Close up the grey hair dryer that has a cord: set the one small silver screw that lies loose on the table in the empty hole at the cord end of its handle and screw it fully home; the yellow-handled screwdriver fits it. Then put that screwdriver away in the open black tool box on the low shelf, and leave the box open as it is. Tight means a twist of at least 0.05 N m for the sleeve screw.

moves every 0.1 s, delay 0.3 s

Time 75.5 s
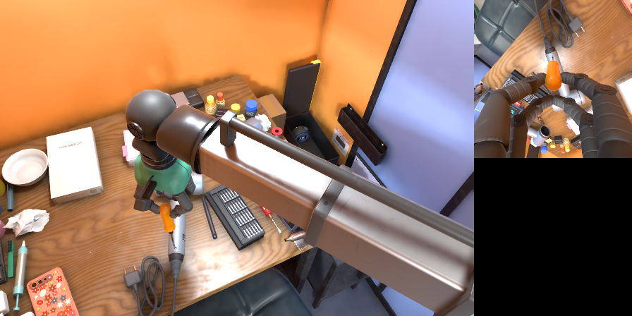C553 R470668354498600501415498553015t518485645i518516645m482505645r482495645e492607340

R502501494501548499500
R501501494501549499500
R500501493500549499500
R499501493500549499500
R498501494500549498500
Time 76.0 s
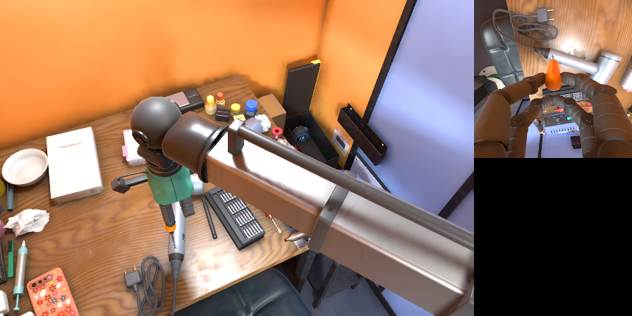C553 R472668351499600502482498598015t518485645i518516645m482505645r482495645e493607336

R496501494500549498500
R495501495500549499500
R494501496499549499500
R493501496499549499500
R492501497499549499500
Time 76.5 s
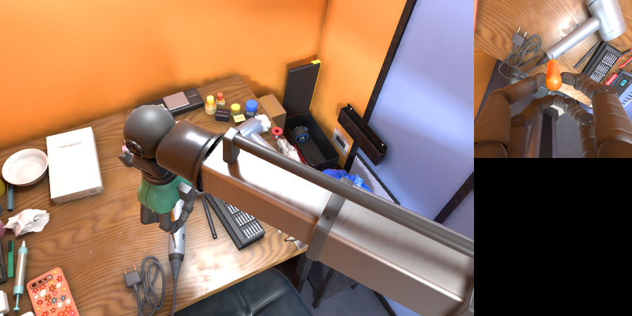C553 R471668347501600502574498567015t518485645i518516645m482505645r482495645e491607333

R492501499499549499500
R492501501499547499500
R493501501499538499500
R494501501498528500500
R497501501498516500500
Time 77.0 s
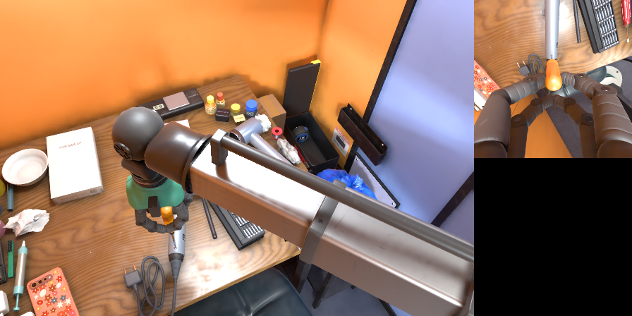C553 R467668346502600500600498492015t518486645i518517645m482505645r482495645e487607333

hold
hold
hold
R499496501e500495502
R499488501e500487502
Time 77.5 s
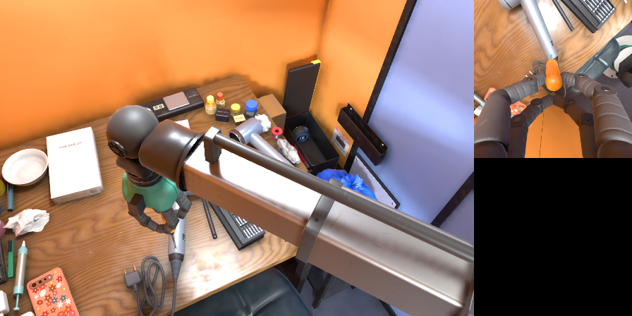C553 R466668346502600499594498466015t518486645i518517645m482505645r482495645e486607334

R499481501e500481502
R500479500e500480501
R500486500e500486500
R500494500e501494500
hold
hold
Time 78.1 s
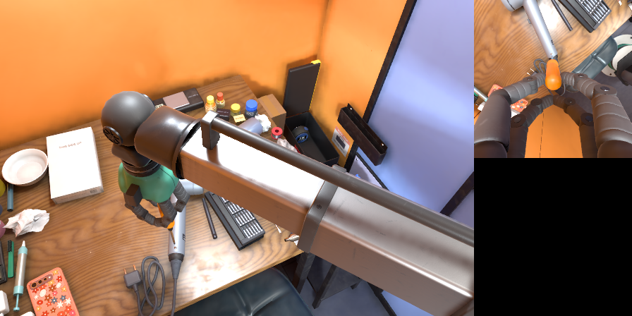C553 R466661346502600498594497466015t518485646i518516646m482505645r482495645e486599335

R500500500500495500500
R501500501500490500500
R501500501500484501500
R501500502500479501500
R501500502500473501500
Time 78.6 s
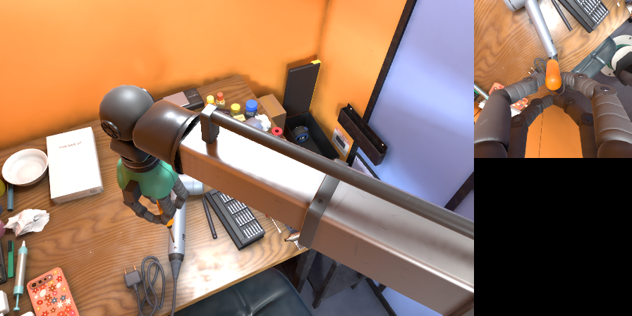C553 R466660346502600498596497471015t518485646i518516646m482505645r482495645e486598335

R501500503500468501500
R501500503500465501500
R501500503500463500500
R501500504500462500500
R501500504500462501500
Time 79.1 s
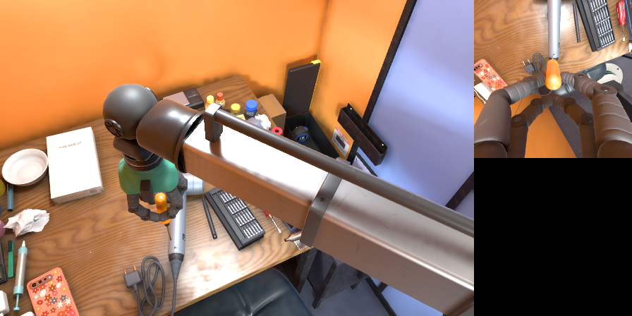C553 R466660348501600499598499520015t518485646i518516646m482505645r482495645e487598336

R502500503500462501500
R502500503500461501500
R501500504500461501500
R501500504500462501500
R501500504501462501500
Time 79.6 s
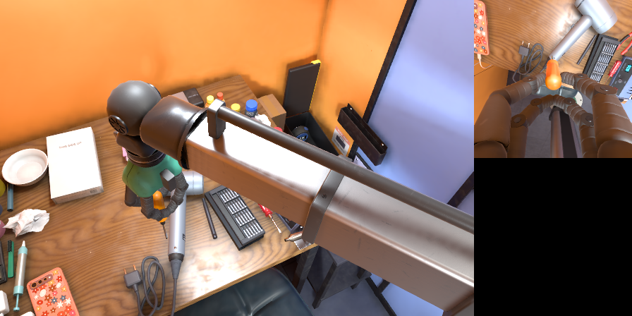C553 R467660350500600500553500585015t518485646i518516646m482505645r482495645e488598337

R502500504501462500500
R502500503501461500500
R501500503501461500500
R502500504501462500500
R502500504500462500500
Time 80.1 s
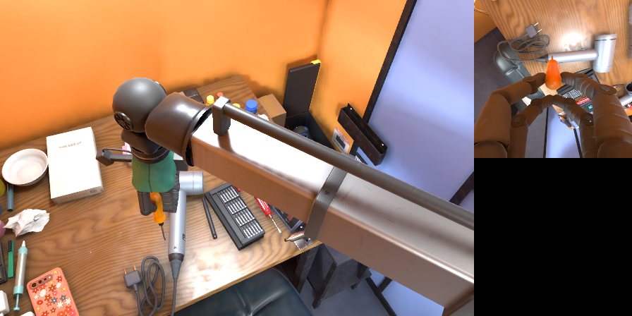C553 R468660352500600501489499599015t518485646i518516646m482505645r482495645e490598338

R501500503500464500500
R500500502501468500500
R501500502501473500500
R501500502501477500500
R500500502500483500500
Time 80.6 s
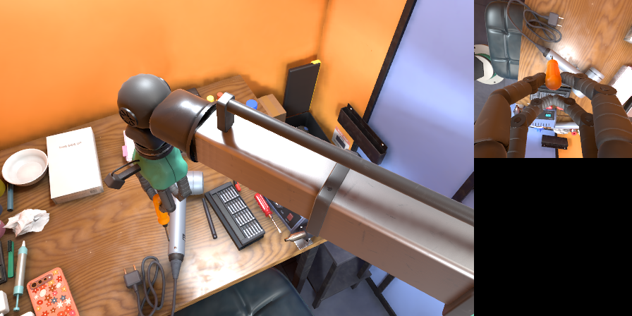C553 R469660353499600501427498568015t518485646i518516646m482505645r482495645e491598339

R500500501500489500500
R500500501500493500500
R501500500500495500500
hold
R500500500
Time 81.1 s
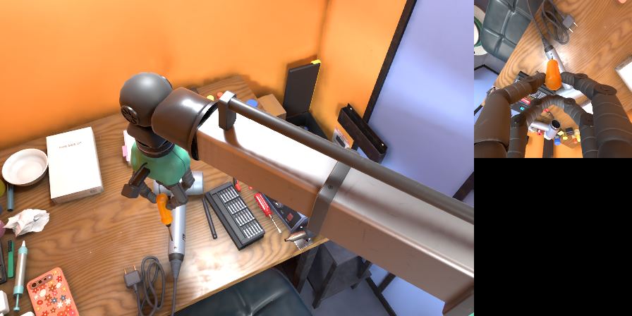C553 R469660354498600501408498539015t518485646i518516646m482505645r482495645e491598340

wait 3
R501500499
hold
R501500499
hold
hold
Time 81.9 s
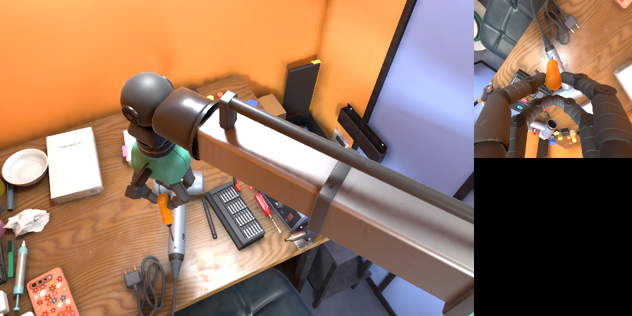C553 R469660354498600501407498536015t518485646i518516646m482505645r482495645e491598340

hold
R500502500
R500508500e500509499
R500515500e500515499
R500517500e500517499
R500512500e500512499
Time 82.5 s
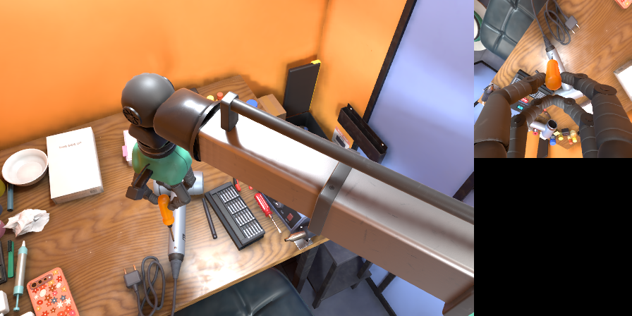C553 R469661354498600501407498536015t518485646i518516646m482505645r482495645e492600340

hold
hold
hold
hold
hold
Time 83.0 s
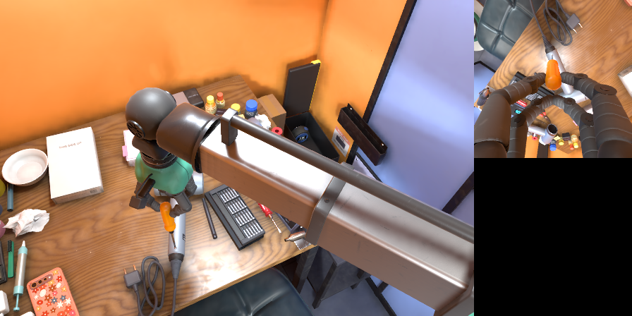C553 R469667354498600501407498536015t518485646i518516646m482505645r482495645e492605340

hold
R500502500
R500503500
R500503500
R500503500
R500504500
R500503500
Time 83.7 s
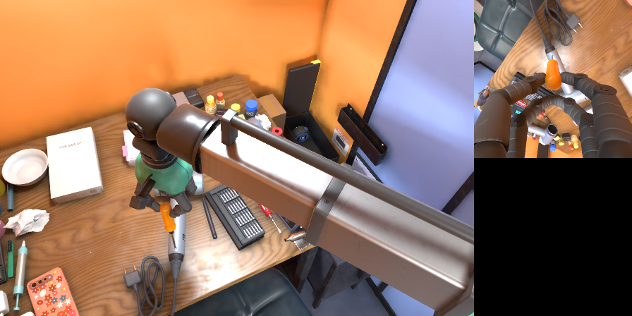C553 R469667354498600501407498536015t518485646i518516646m482505645r482495645e492606340

R500500500
hold
hold
hold
hold
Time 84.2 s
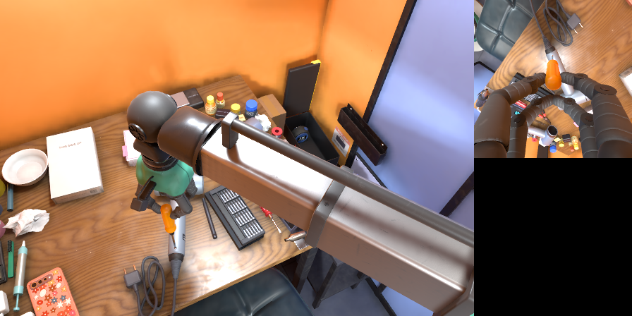C553 R469668354498600501407498536015t518485645i518516646m482505645r482495645e492607340

hold
R500501500
R500502500t500525487i501464480
R500503500
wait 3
R499502502500507499500
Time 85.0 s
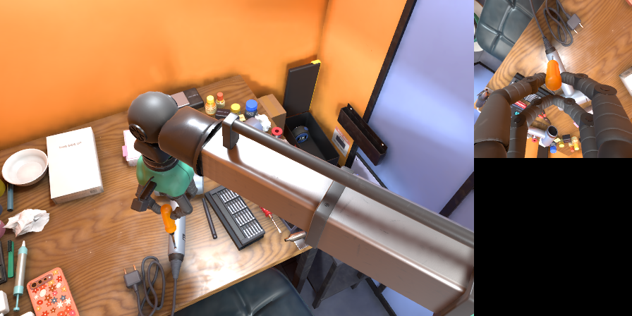C553 R470669354498600501407498536015t518486645i518517645m482505645r482495645e492608340

R500502502500516499500
R502501501500524499500
R503501499501531499500
R503502497501534499500
R503502496501535499500
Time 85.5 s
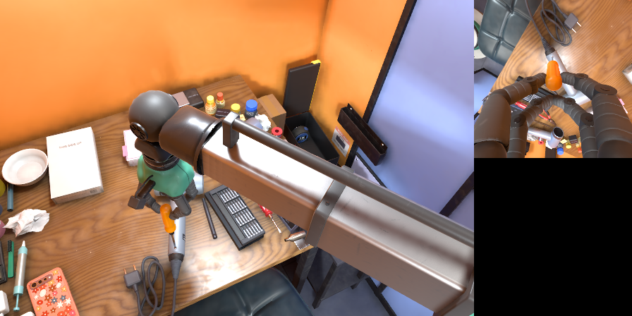C553 R470669354498600500417498556015t518486645i518517645m482505645r482495645e492608341

R503501497501535499500
R502501497500535498500
R501501496500535498500
R500501495501535499500
R500501495501535499500
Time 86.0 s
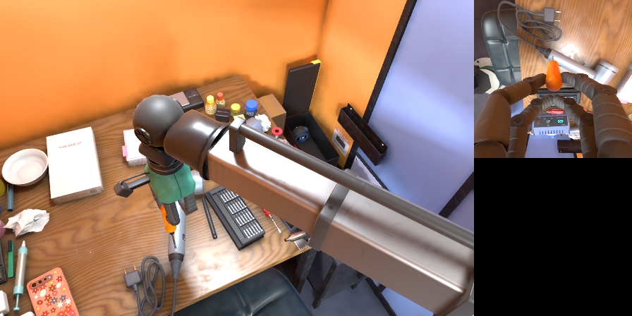C553 R472669352498600501467499594015t517486645i518517645m482505645r482495645e494608338

R499501495500535498500
R498501496499535498500
R497501496500535499500
R497501496500535499500
R497501496499534499500
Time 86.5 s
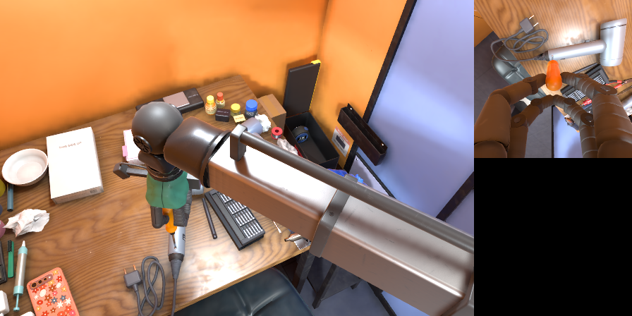C553 R472669349499600502525499597015t517486645i518517645m482505645r482495645e493608335

R497501498499528499500
R497501499499520498500
R498501499499512498500
hold
hold
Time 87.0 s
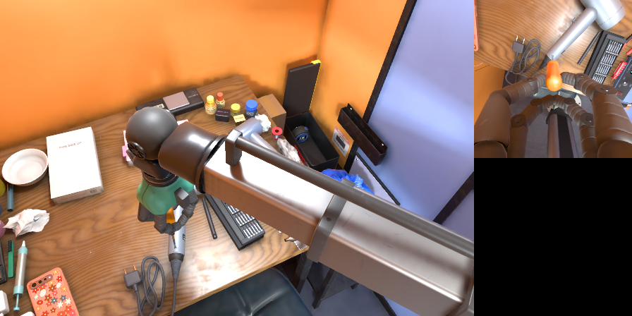C553 R471669347500600502574499568015t517486645i518517645m482505645r482495645e492608333

hold
hold
R499496501e499495502
R499487501e499486502
R500479501e499480502
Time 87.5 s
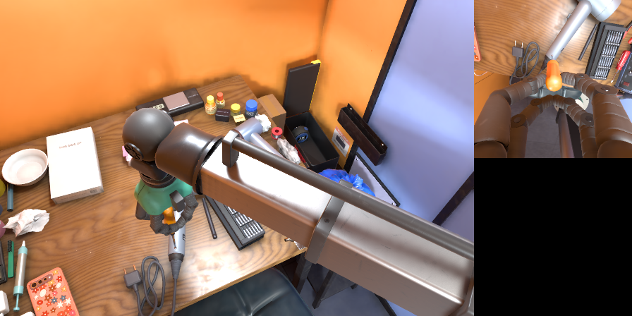C553 R470669346500600502578499563015t517486645i518517645m482505645r482495645e491608333

R501476500e500478501
R500480500e500480500
R499487500e500487500
hold
R500500500
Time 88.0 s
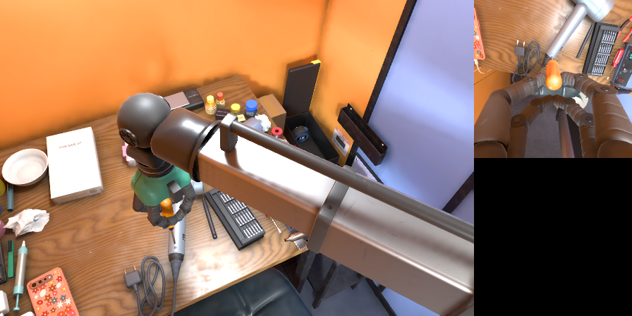C553 R470660347501600501578499562015t518485645i518517646m482505645r482495645e491598333

hold
hold
R505500506501501501500
R510500513501502501500
R516500520502503502500
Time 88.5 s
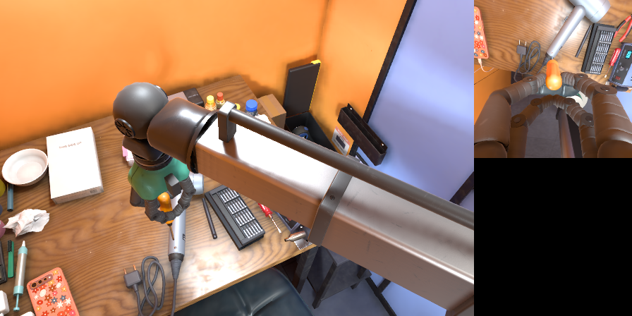C553 R470658347501600501578498562015t518485645i518517646m482505645r482495645e491596333

R521500526502504502500
R528500532503505503500
R531499539504507503500i501463479
R533499540504507503500
R533499540504507503500
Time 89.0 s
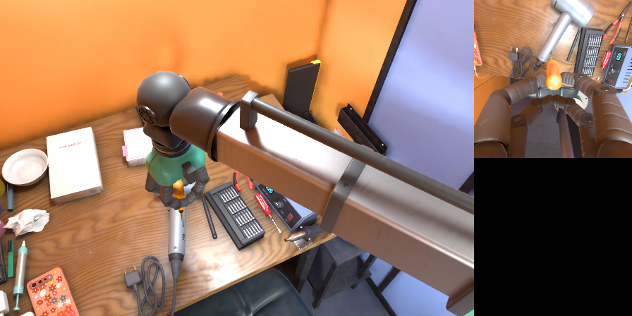C553 R479658357498600504582499558015t518485645i518517646m482505645r482495645e502596342

R533499540504507502500
R532498541504507502500i501463479
R532498541505507502500i501463479
R533498540505506502500i501463479
R533499540505506502500i502463479
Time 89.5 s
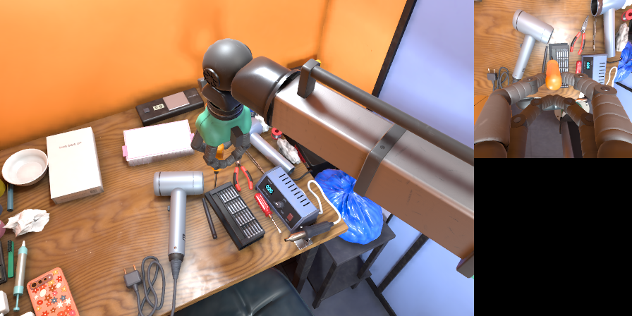C553 R497657380494599511589500546015t518485645i518517646m482505645r482495645e521596357

R533499540505507502500i502463479
R532498540505507502500i502463479
R532497540505506502500i502463479
R532497540505506501500i502463479
R533497540505506501500i502463479
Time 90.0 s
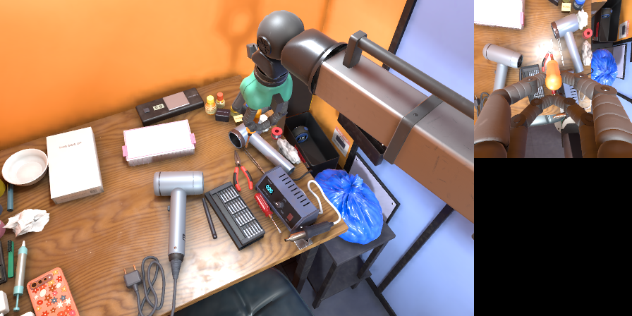C553 R516656402492597521594501534015t518485645i518517646m482505645r482495645e538596371

R533497540505506501500i502463479
R533496541505506501500i502463479
R532496540505505501500i502463479
R532497540505505501500i502463479
R532497540505505501500i502463479
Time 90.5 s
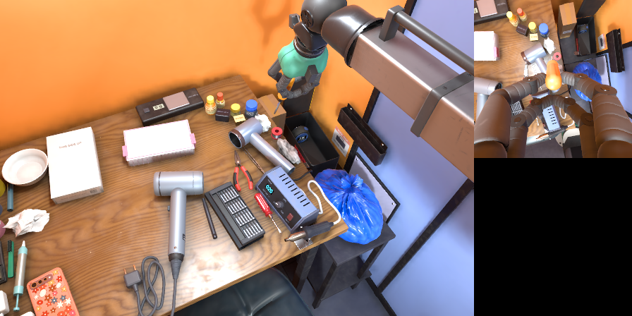C553 R535655425492595531597501523015t518485645i518517646m482505645r482495645e554596386

R532496540505505500500i502463479
R532495540505505500500i502463479
R532495540505505500500i503463479
R531496539505505500500i503463479
R530496537505504500500i503463479
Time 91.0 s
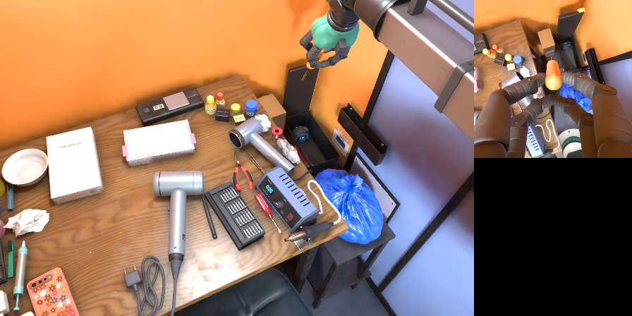C553 R553653448494592540599501514015t518485645i518517646m482505645r482495645e568596402

R526496532504504500500i503463479
R520497525503503500500i503463479
R514498518503502500500i503463479
R510498513i503463479
R509498510502501500500i503463479
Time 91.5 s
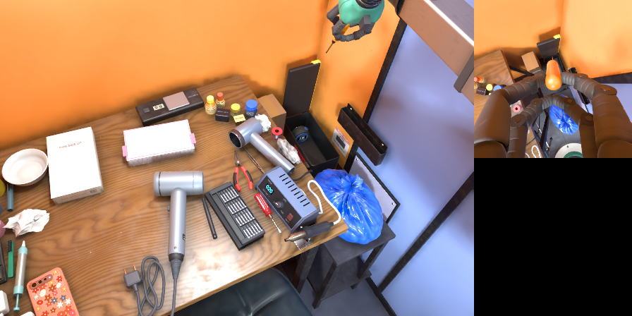C553 R570651468497588547600500505015t518485645i518517646m482505645r482495645e580596416

R508498509i503463479
R504499505501501500500i503463479
Ri503463479
Ri503463479
R500500500i503463479
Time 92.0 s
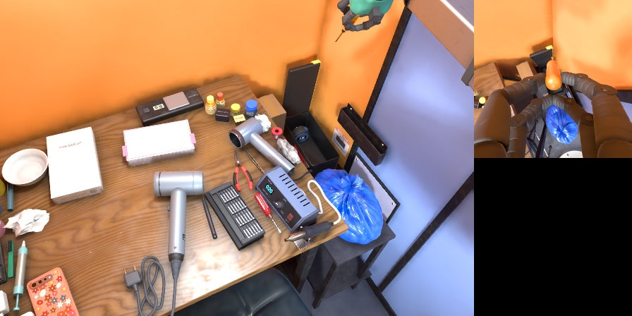C553 R575650474498587550600500504015t518485645i518517646m482505645r482495645e583596420

Ri504463479
R500502500i504463479
R500506500i504463479e500506500
R500510500i504463479e500510500
R500514500i504463479e500514500
R500518500i504463479e500518500
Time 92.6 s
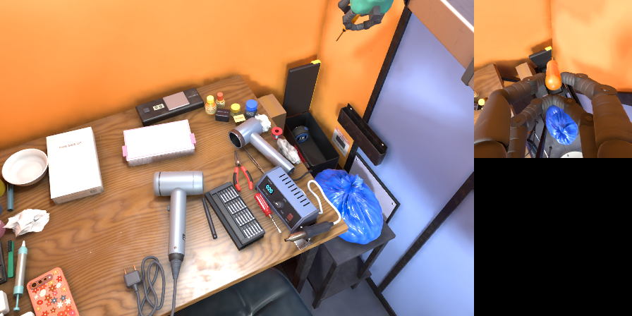C553 R575651475498586550600500503015t518485645i518517646m482505645r482495645e583598420

R500522500i504463479e500520501
R500525500i504463479e500521502
R500528500i504463479e500521504
R500527500i504463479e500521503
R500526500i504463479e500521501
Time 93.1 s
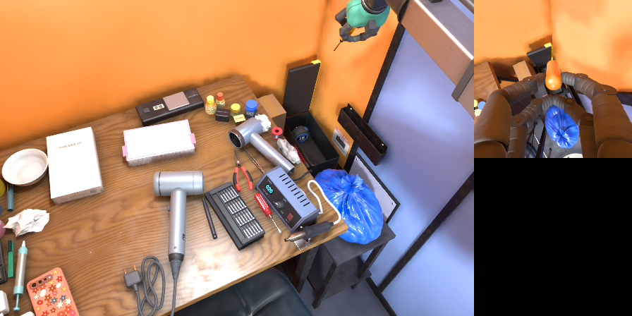C553 R575661475498587550600500503015t518485645i518517646m482505645r482495645e583608420

R500525499t500524488i504463479e500521500
R500526500i504463479e500521501
R500526500i504463479e500521502
R500526500i505463479e500521501
R500526500i505463479e500521501
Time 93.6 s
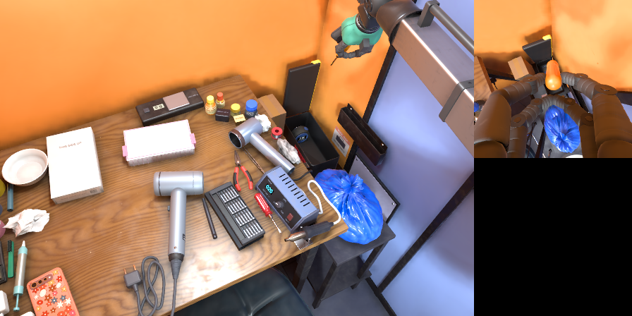C553 R575674474498587549600500503015t518485645i518517646m482505645r482495645e583620421

R500526500i505463479e500521501
R500526500i505463479e500521501
R500526500i505463479e500521501
R500526500i505463479e500521501
R500526500i505463479e500521501
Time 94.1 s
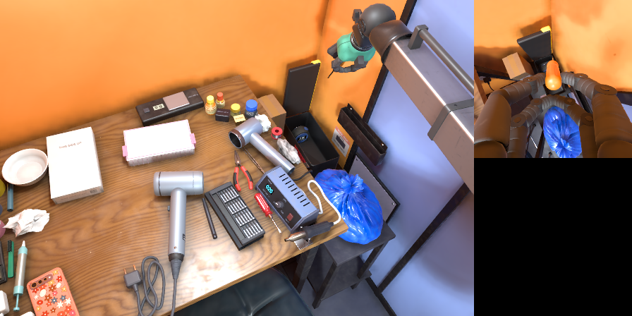C553 R575688475498587549600500503015t518485645i518517646m482505645r482495645e583633421

R500526500i505463479e500521501
R500525500i505463479e500521500
R500526500i505463479e500521501
R500527500i505463479e499521501
R500526500i505463479e499521501
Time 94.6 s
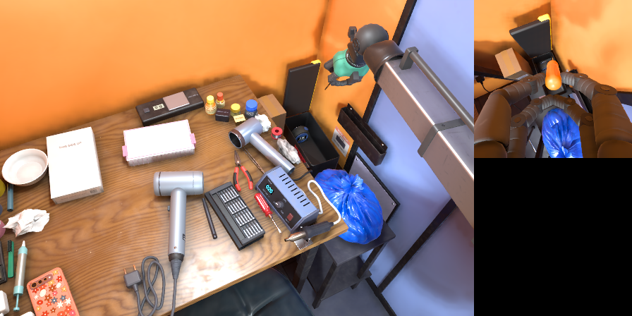C553 R575699475498587549600500503015t518485645i518517646m482505645r482495645e583645421

R500525500i505463479e500521500
R500525499i505463479e500521500
R500526500i505463479e500521501
R500526500i505463479e499521501
R500524500i505463479e500521500
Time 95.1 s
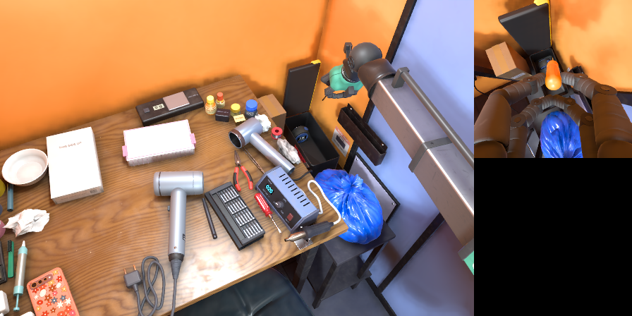C553 R575712474498587549600500503015t518485645i518517646m482505645r482495645e583658420

R500520500i506463479e500521497
R500515500i506463479e500517497
R500509500i506463479e500510499
R500504500i506463479e499504500
Ri506463479
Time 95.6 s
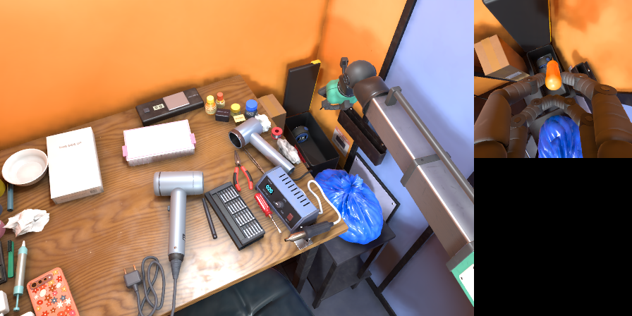C553 R575723475498586550600500503015t518485645i518517646m482505645r482495645e583670420

Ri506463479
Ri506463479
Ri506463479
Ri506463479
R500501500i506463479
R500505500i506463479e500505500
R500510500i506463479e500510500
R500515500i506463479e500514500
